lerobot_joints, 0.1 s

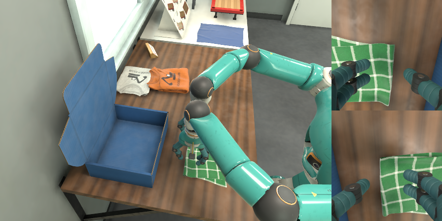R joints 131 37 -78 70 101 -95 -117, 582 0 89, 1 0 -100, -100 0 -1, 47, tips 0 -33 146, 12 31 147, -12 31 147. L joints 132 54 -84 82 -75 91 56, 585 107 87, 1 0 -100, 100 -1 1, 46, tips 0 32 145, 12 -31 147, -12 -31 147. Torso joints 317. Base. Camera 594 598 825, 11 -69 -72, -98 -17 1
{"right_j1.pos": 131.2, "right_j2.pos": 37.1, "right_j3.pos": -78.2, "right_j4.pos": 70.2, "right_j5.pos": 101.0, "right_j6.pos": -94.5, "right_j7.pos": -117.5, "right_grip.pos": 37, "right_thumb_x.pos": 0.0, "right_thumb_y.pos": -32.8, "right_thumb_z.pos": 145.6, "right_index_x.pos": 11.5, "right_index_y.pos": 31.2, "right_index_z.pos": 146.8, "right_middle_x.pos": -11.5, "right_middle_y.pos": 31.2, "right_middle_z.pos": 147.0, "left_j1.pos": 131.7, "left_j2.pos": 53.7, "left_j3.pos": -84.5, "left_j4.pos": 81.6, "left_j5.pos": -74.8, "left_j6.pos": 90.7, "left_j7.pos": 55.6, "left_grip.pos": 37, "left_thumb_x.pos": 0.0, "left_thumb_y.pos": 32.4, "left_thumb_z.pos": 145.4, "left_index_x.pos": 11.5, "left_index_y.pos": -31.1, "left_index_z.pos": 146.9, "left_middle_x.pos": -11.5, "left_middle_y.pos": -31.3, "left_middle_z.pos": 146.9, "t1.pos": 317.1, "forward.pos": 0.0, "left.pos": 0.0, "turn_left.pos": 0.0}

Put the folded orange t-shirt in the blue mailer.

{"right_j1.pos": 131.8, "right_j2.pos": 43.0, "right_j3.pos": -78.1, "right_j4.pos": 82.6, "right_j5.pos": 97.4, "right_j6.pos": -91.7, "right_j7.pos": -111.2, "right_grip.pos": 42, "right_thumb_x.pos": 0.0, "right_thumb_y.pos": -36.2, "right_thumb_z.pos": 145.6, "right_index_x.pos": 11.5, "right_index_y.pos": 35.2, "right_index_z.pos": 146.8, "right_middle_x.pos": -11.5, "right_middle_y.pos": 35.2, "right_middle_z.pos": 147.0, "left_j1.pos": 133.2, "left_j2.pos": 56.4, "left_j3.pos": -84.1, "left_j4.pos": 91.1, "left_j5.pos": -78.7, "left_j6.pos": 86.9, "left_j7.pos": 62.7, "left_grip.pos": 42, "left_thumb_x.pos": 0.0, "left_thumb_y.pos": 36.4, "left_thumb_z.pos": 145.4, "left_index_x.pos": 11.5, "left_index_y.pos": -35.6, "left_index_z.pos": 146.9, "left_middle_x.pos": -11.5, "left_middle_y.pos": -35.3, "left_middle_z.pos": 146.9, "t1.pos": 317.1, "forward.pos": 0.1, "left.pos": -0.2, "turn_left.pos": 0.0}
